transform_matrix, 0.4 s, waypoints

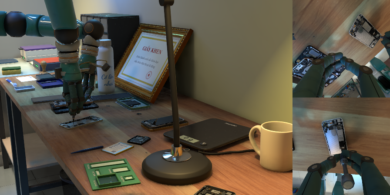R 495 -83 57, 1 0 -100, 13 -99 0, 4, tips 0 -10 145, 12 9 146, -12 13 145. L 562 48 56, -29 -12 -95, -70 -65 29, 0, tips 0 6 145, 12 -4 146, -12 -3 146. Base. Camera 172 -1256 391, 43 87 -25, 90 -45 -2
right matrix: 0.991 0.135 0.010 0.495 0.135 -0.991 0.003 -0.083 0.011 -0.001 -1.000 0.057; gripper: 0.004; thumb: 0.000 -0.010 0.145; index: 0.012 0.009 0.146; middle: -0.012 0.013 0.145
left matrix: 0.656 -0.699 -0.286 0.562 -0.747 -0.654 -0.116 0.048 -0.106 0.290 -0.951 0.056; gripper: 0.000; thumb: 0.000 0.006 0.145; index: 0.012 -0.004 0.146; middle: -0.012 -0.003 0.146
base: 0.000 0.000 0.000

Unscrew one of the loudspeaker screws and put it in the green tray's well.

right matrix: 0.991 0.137 0.011 0.495 0.137 -0.991 0.002 -0.083 0.011 -0.001 -1.000 0.055; gripper: 0.000; thumb: 0.000 0.005 0.138; index: 0.012 0.004 0.144; middle: -0.012 -0.004 0.137
left matrix: 0.656 -0.699 -0.286 0.562 -0.747 -0.654 -0.116 0.049 -0.106 0.290 -0.951 0.056; thumb: 0.000 0.004 0.144; index: 0.012 -0.002 0.145; middle: -0.012 -0.002 0.146
